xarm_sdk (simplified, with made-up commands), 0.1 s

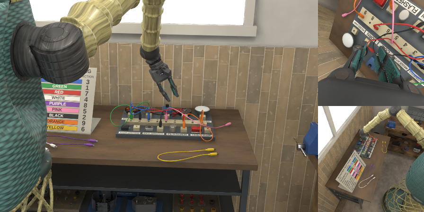R 892 -389 147, 14 -41 -90, -42 80 -43, 32. Base. Camera -933 -658 775, 92 16 -35, 18 -98 2
arm.set_servo_cartesian([891.7, -389.4, 146.5, -154.7, -3.6, -153.9])
arm.set_gripper_position(241)
base.move(0.0, 0.0, 0.0)

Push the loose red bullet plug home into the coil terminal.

arm.set_servo_cartesian([889.6, -395.6, 146.1, -148.1, 0.2, -142.6])
base.move(-0.1, 0.0, 0.0)
